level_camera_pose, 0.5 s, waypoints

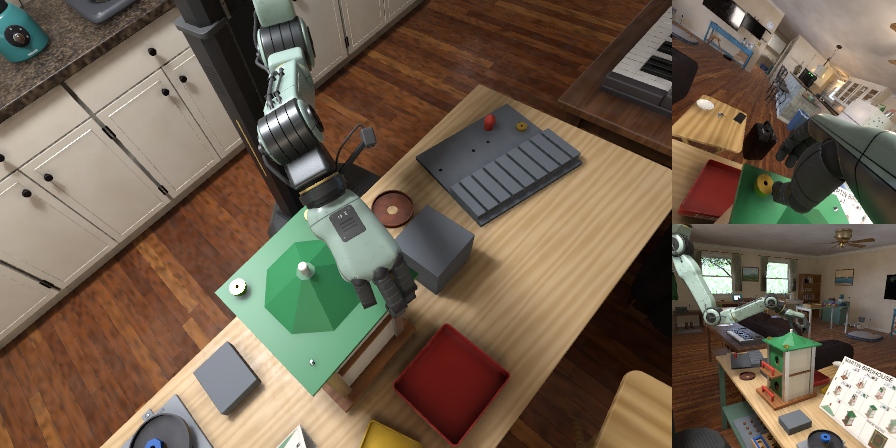R -24 565 224, 12 97 -23, 47 -26 -85, 31, tips 16 34 148, 31 83 150, 9 84 150, -13 49 80. Base. Camera 915, -15 85 51, 98 18 0
R494641306512597477547474415031t500500500i500500500m500500500r500500500 B500500500

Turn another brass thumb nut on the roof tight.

R500642311512597478547474415041t505490502i500501500r500500499
